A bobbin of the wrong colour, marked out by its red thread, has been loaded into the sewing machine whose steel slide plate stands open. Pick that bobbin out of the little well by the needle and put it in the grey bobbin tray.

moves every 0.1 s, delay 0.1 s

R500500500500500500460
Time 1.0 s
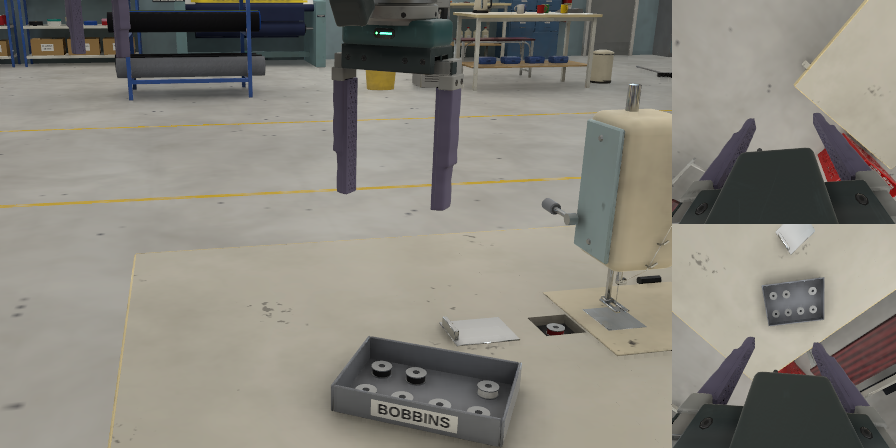C518 R516540405500600500585500447080e511486350 L421521514500600500584500446080e379460478

R508499507501503498460
R519498518503509495460
R530496528505513493500
R536495534506516492460
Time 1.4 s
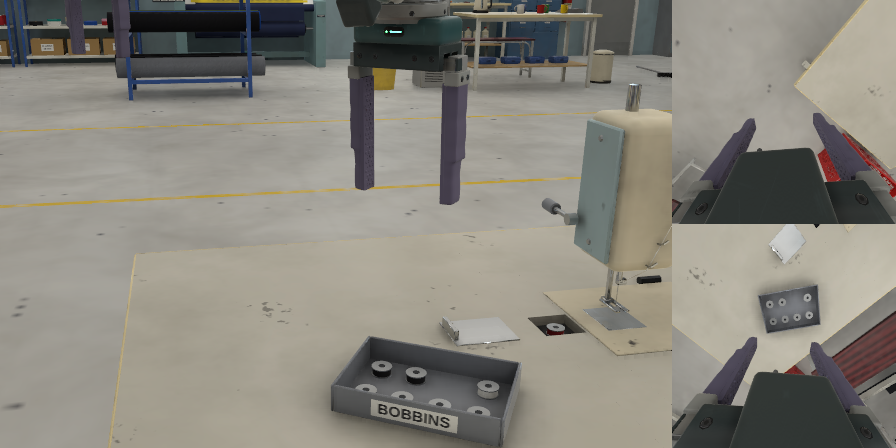C518 R521540410504600502580498440069e512486353 L421521514500600500584500446080e379460478

R539495536507517491460
R538495536507517490500
R539495536507517490500
R539495536506517490500
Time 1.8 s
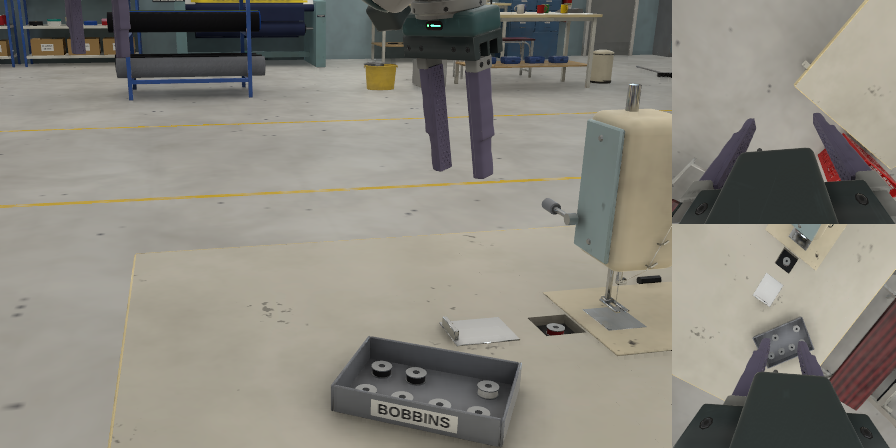C518 R536538424517598508564496424033e513488364 L421521514500600500584500446080e379460478

R539494536507517490500
R539494535507517490500
R540494535507518490500
R539494535507518489500
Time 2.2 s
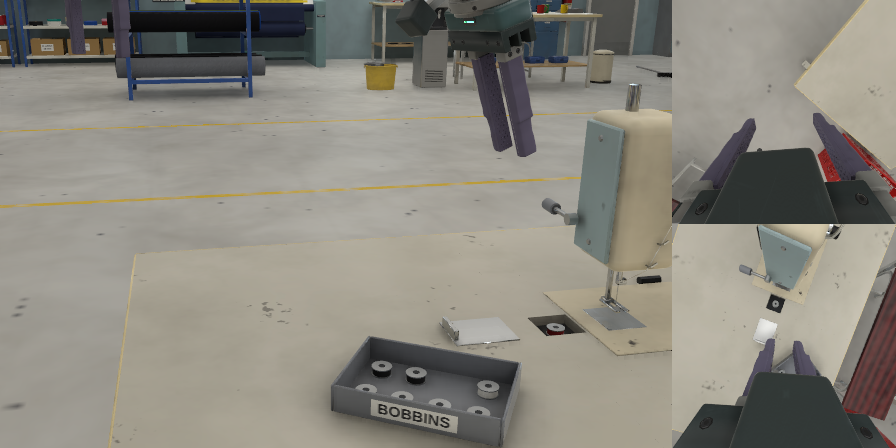C518 R553536440533594511541496409025e513486382 L421521514500600500584500446080e379460478

R536494533506516490500
R532495528505514491500
R523496520504509494500
R510498510
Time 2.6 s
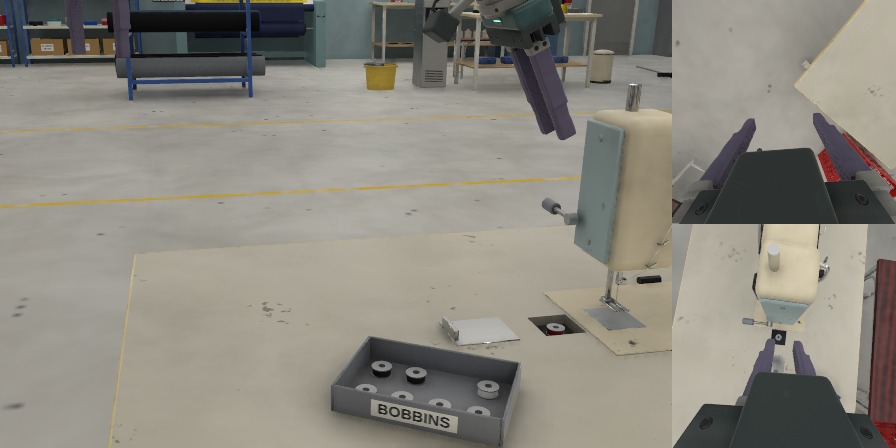C518 R565534451545589510523499403025e513479396 L421521514500600500584500446080e379460478

R503500503
R500501500501500499500
hold
hold
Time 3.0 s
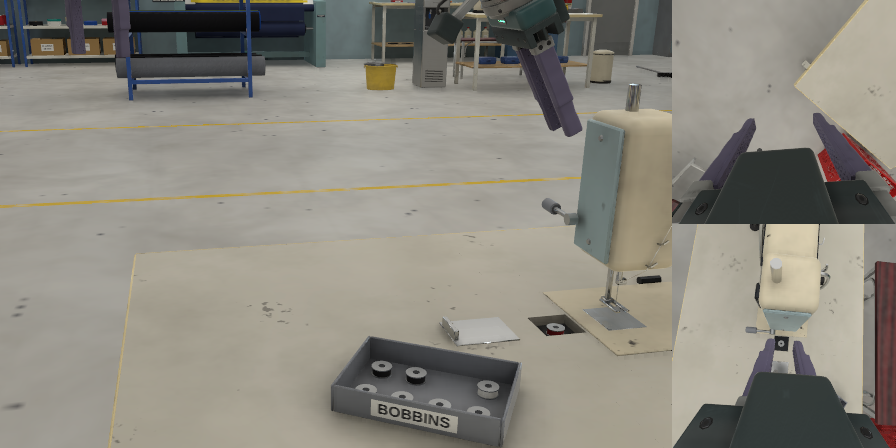C518 R566534452546588510522500402025e513479396 L421521514500600500584500446080e379460478

hold
R501503500e501502501 L500503500e500503500
R500508500e501507501 L500508500e500508500
R500514500e501513501 L500514500e500515500
R500519500e500518501 L500520500e500519500
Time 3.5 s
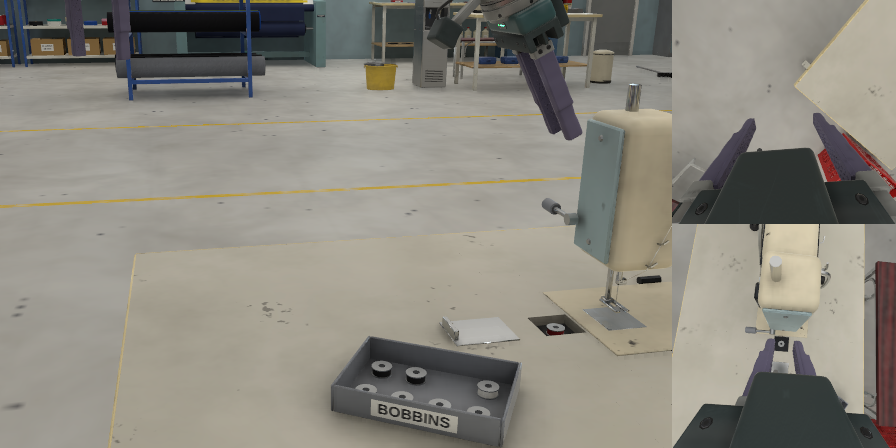C518 R566535452546588511522500402025e513480396 L421522514500600500584500446080e379461477

R500524500e499521501 L500525500e500522500
R500526500e499522501 L500526500e500523500
R500526500e499522501 L500525500e500523500
R500522500e500521501 L500521500e500522500
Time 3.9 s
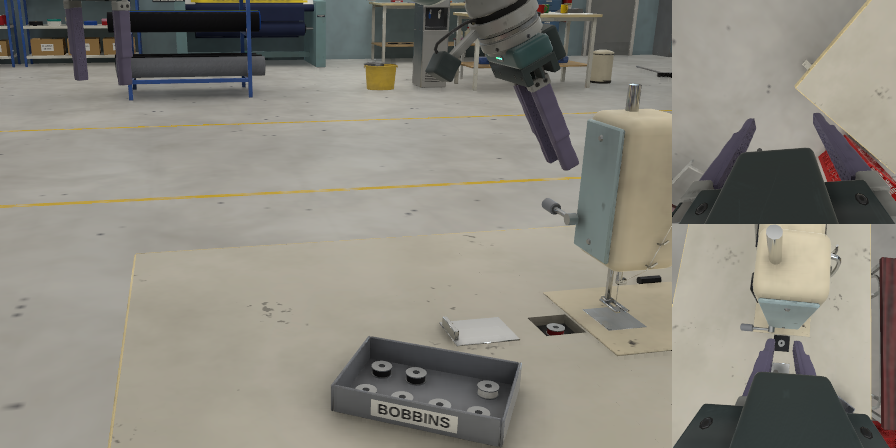C518 R566544452546588510522500402025e512488396 L421531514500600500584500446080e380469477

R500521500e500521501 L500521500e500521500
R500520500e501521500 L500520500e500521500
R500522500e500521500 L500522500e500521500
R500521500e500521501 L500521500e500521500
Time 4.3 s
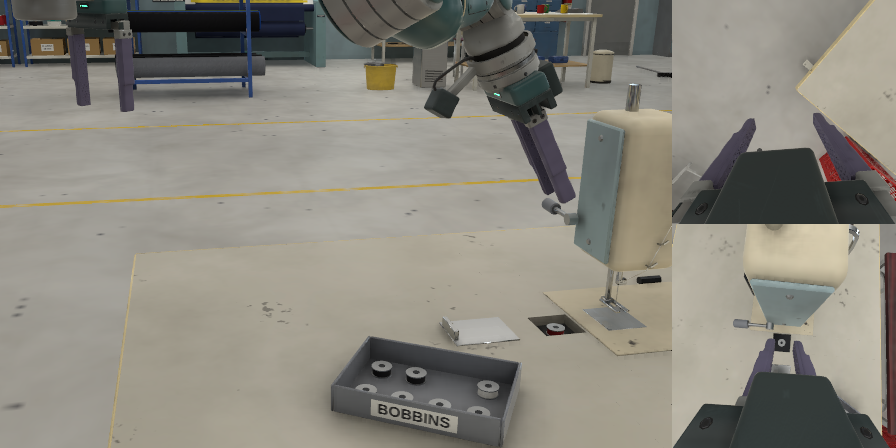C518 R566553452546588510522500402025e512496396 L421540514500600500584500446080e380478477

R500521500e500521501 L500521500e500521500
R499520500e501521500 L500520500e500521500
R500520500e501521500 L500520500e500520500
R500519500e501521500 L500520500e500520500
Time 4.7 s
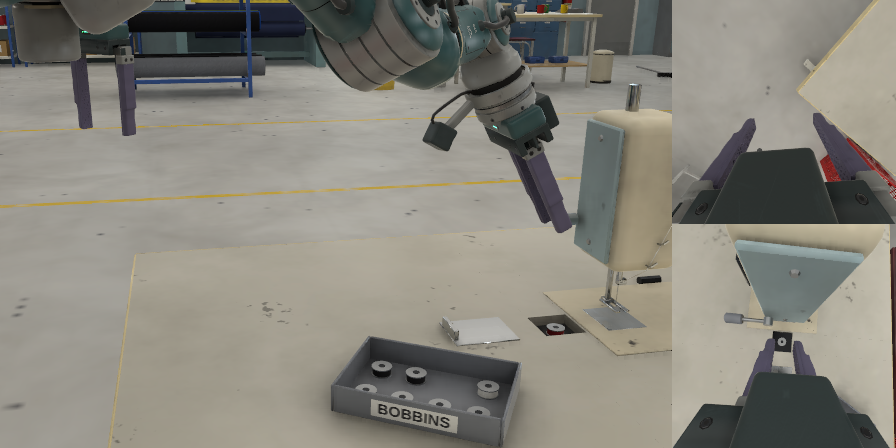C518 R566561452546588510522500402025e512505396 L421548514500600500584500446080e380486477

R500521500e500521501 L500521500e500521500
R500520500e500521501 L500520500e500521500
R500521500e500521501 L500520500e500521500
R500521500e501521500 L500521500e500521500
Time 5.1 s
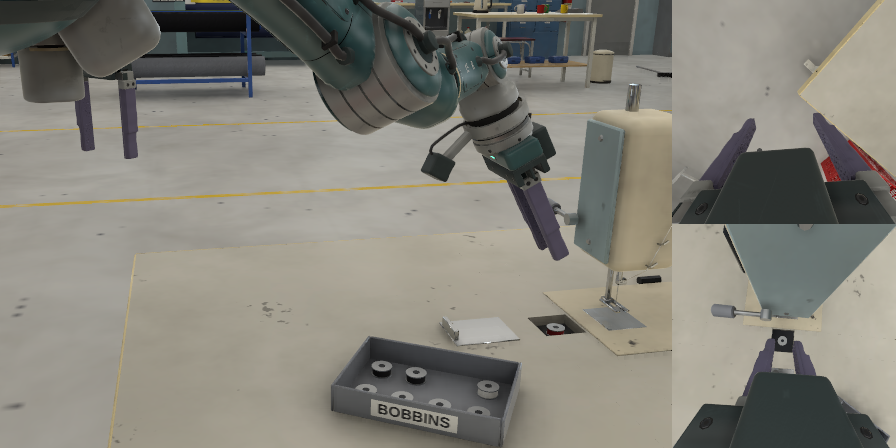C518 R566569452546588510522500402025e512513396 L421557514500600500584500446080e379495477

R500521500e501521500 L500521500e500521500
R500520500e501521501 L500520500e500520500
R500520500e500521501 L500520500e500521500
R500521500e500521501 L500521500e500521500
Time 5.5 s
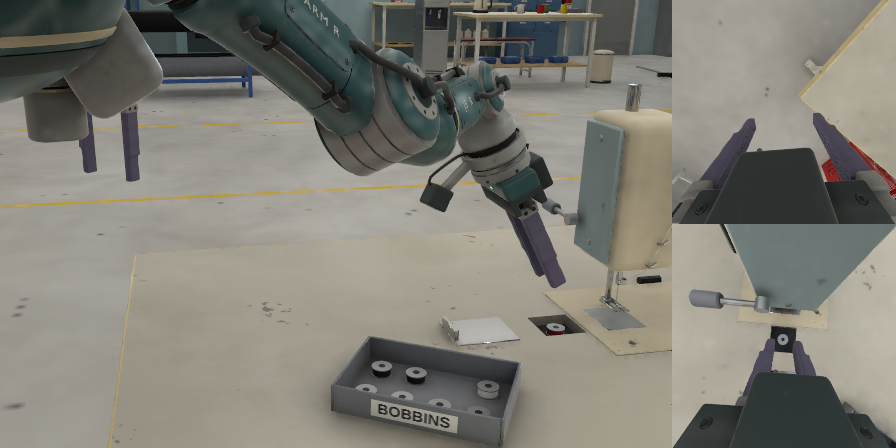C518 R566578452546588510522500402025e512521396 L421565514500600500584500446080e379503477

R500520500e501521500 L500520500e500520500
R500516500e502521500 L500516500e499519501
R500510500e502515500 L500510500e499514501
Re501507500
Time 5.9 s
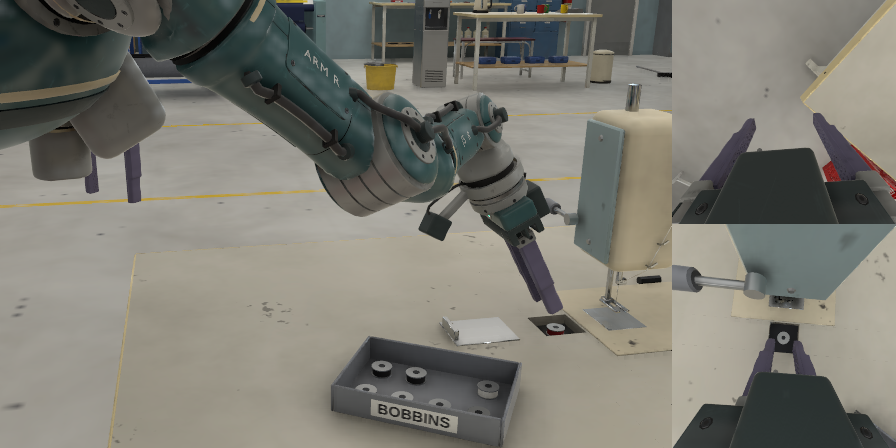C518 R566585452546588510522500402025e512530396 L421572514500600500584500446080e379511477

hold
hold
L500501500
hold
hold
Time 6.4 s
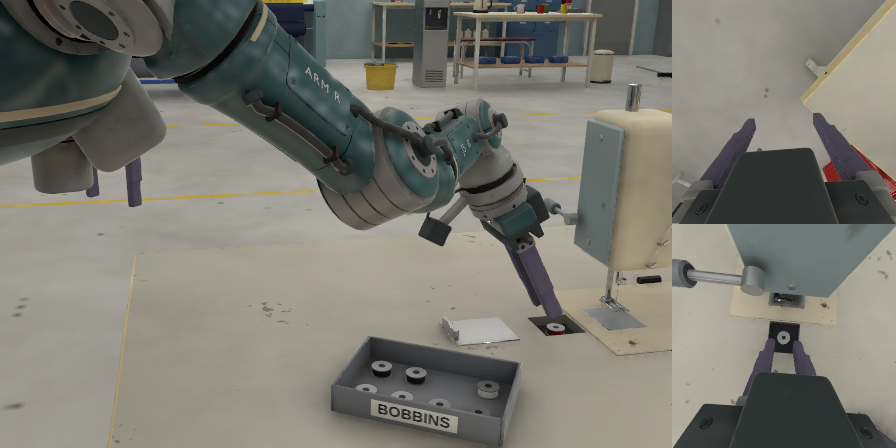C518 R566586452546588511522500402025e513531396 L421573514500600500584500446080e379512477

R502504501
R505509501499501500500
R507513502
R507514502500500500500
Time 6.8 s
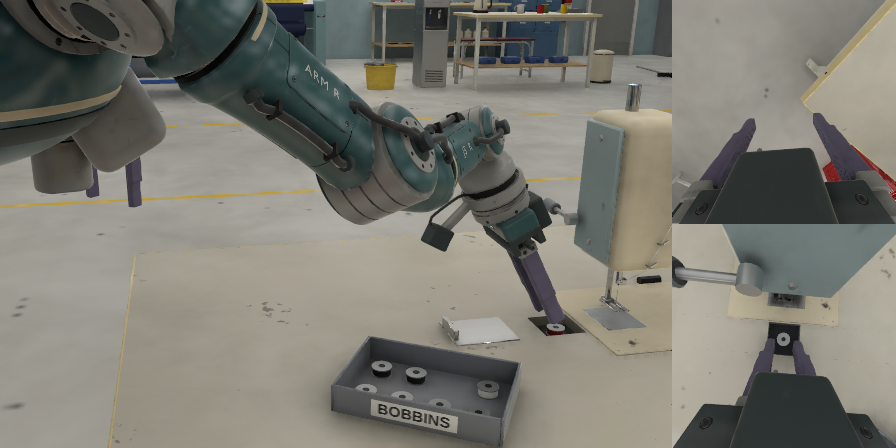C518 R567589452546588509521499402025e512531397 L421573514500600500584500446080e379512477

R506513501
R505509501
R503506501
hold
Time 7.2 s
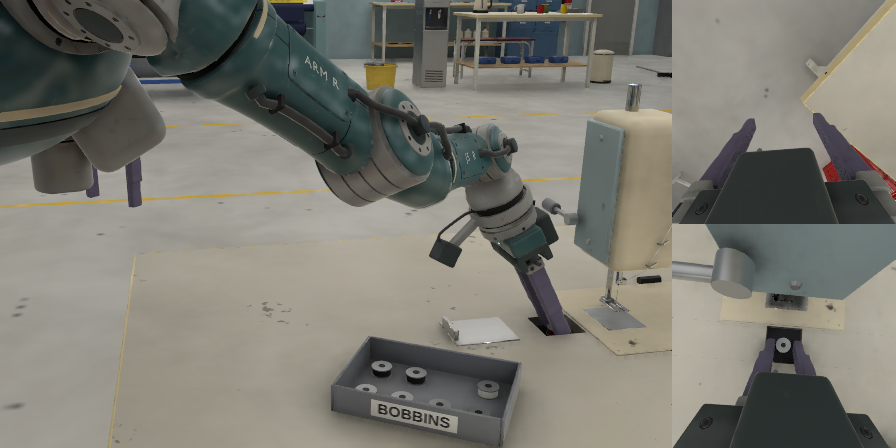C518 R569593452546588510522500402025e512528401 L421573514500600500584500446080e379512477

hold
R500500499500500500495
hold
hold
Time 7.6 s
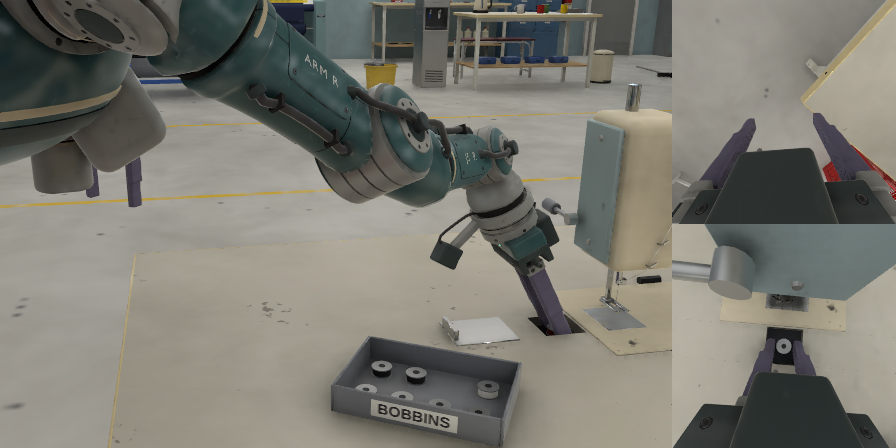C518 R569593452546588510522500402025e512528402 L421573514500600500584500446080e379512477

hold
hold
R500500500500500500495
hold
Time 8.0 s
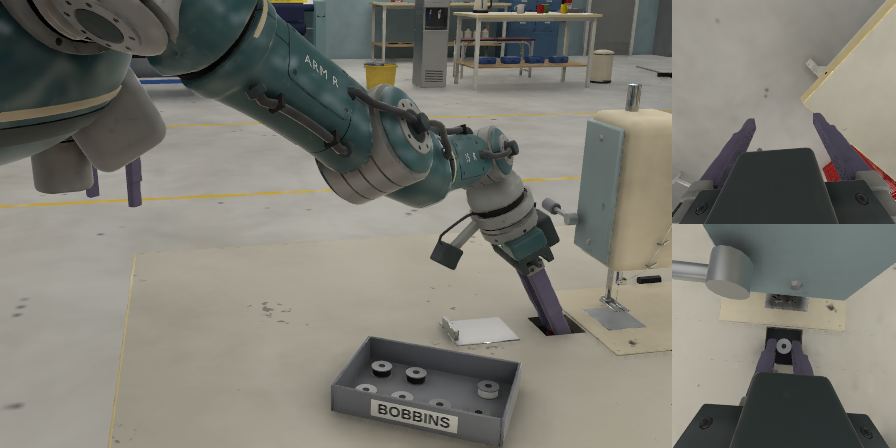C518 R569593452546588510522500402020e512528401 L421573514500600500584500446080e379512477

R500500500500500500495
hold
R498496500
R494489500
R488480497
R483472493
